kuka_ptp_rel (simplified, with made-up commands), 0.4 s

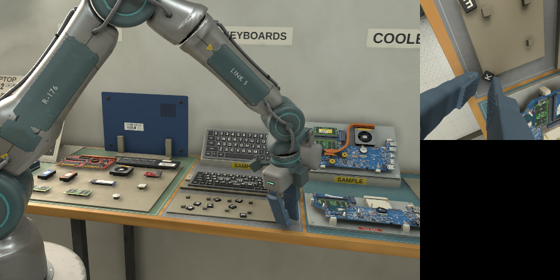R joints 37 30 102 12 36 50, 530 -334 24, 25 -4 -97, 96 -10 26, 18. Torso joints 27. Base. Camera -217 -658 427, 77 58 -27, 60 -80 2

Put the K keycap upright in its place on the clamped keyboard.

PTP_REL {A1 -0.49, A2 -0.73, A3 1.53, A4 -2.40, A5 -3.09, A6 11.23}
